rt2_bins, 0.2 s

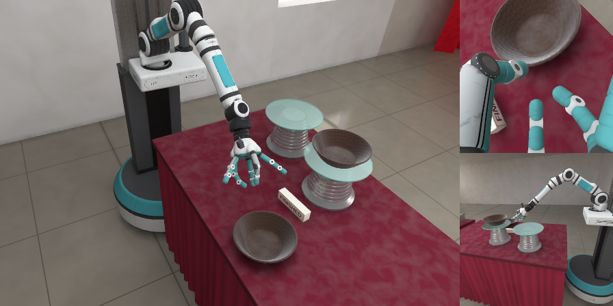R 861 68 130, 76 -14 -63, -65 -10 -76, 41, tips 0 -28 147, 112 -36 129, 17 23 146, -17 23 146, -113 -36 129. Base. Camera 1575 -421 945, -68 38 -63, 45 89 5

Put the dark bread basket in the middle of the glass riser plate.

0 136 127 127 135 132 120 189 128 128 128 128 128 128 128 128 128 128 128 128 128 128 128 128 128 128
